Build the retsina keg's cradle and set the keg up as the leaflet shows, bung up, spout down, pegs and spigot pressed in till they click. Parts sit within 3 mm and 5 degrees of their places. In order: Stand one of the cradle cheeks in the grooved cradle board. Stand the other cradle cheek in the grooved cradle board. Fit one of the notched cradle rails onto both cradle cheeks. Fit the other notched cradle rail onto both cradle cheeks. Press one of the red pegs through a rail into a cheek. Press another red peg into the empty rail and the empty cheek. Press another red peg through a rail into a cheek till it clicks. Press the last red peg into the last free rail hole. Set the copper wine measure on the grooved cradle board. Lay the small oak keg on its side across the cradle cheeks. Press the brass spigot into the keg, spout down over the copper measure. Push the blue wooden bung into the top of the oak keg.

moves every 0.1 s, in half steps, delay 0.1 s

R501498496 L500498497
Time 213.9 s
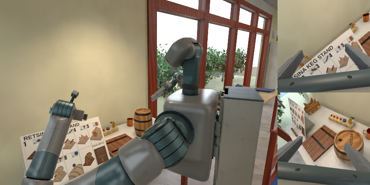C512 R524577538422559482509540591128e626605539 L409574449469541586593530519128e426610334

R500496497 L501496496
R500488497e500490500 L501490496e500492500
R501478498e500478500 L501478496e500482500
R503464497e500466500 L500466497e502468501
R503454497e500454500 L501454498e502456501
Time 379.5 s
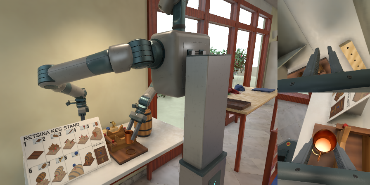C512 R482632486460582459430502572057e550544580 L400623507500600500464500593025e399518430

R506560492500488503500
hold
hold
hold
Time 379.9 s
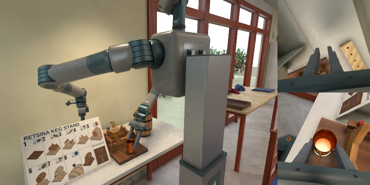C512 R483645483464582455422500563057e550551576 L400623507500600500464500593025e399518430

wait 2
R504498501
R503500503e504502501
R505500504e507506501
Re507504501
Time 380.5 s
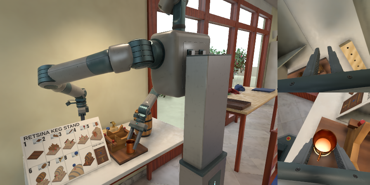C512 R483645484464582455422500563057e551551576 L400623507500600500464500593025e399518430

R503502503
R502504501e507508498
R503508500e508512496
R503510500e507512495
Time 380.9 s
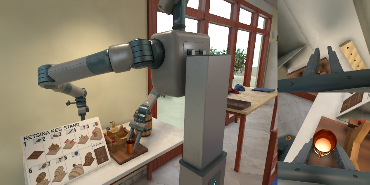C512 R483646484464582455422500563057e552553576 L400623507500600500464500593025e399518430

R504510498e504508495
Re500504497
R503502500
hold
hold
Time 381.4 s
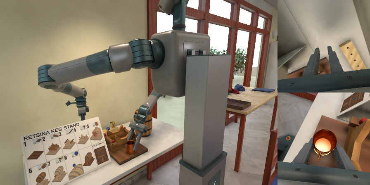C512 R483647484464582455422500563057e553554575 L400623507500600500464500593025e399518430

hold
R503500500500500500523 L532490524499508494510
L563486549496518489524
R503498500 L597486577496524486500e515510590
R504494501 L615492589494526485512e522514606
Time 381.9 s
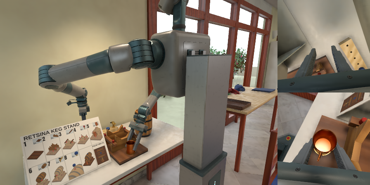C512 R483647484464582455422500563057e553554575 L403623509502600499467501594049e399519433

R509466508 L623496596494526485500e528516614
R517432514497498500500 L628498597494526485512e537524619
R529396516486498499500 L628500597496526483500e543524621
R540378512470496496503 L630502594496526483511
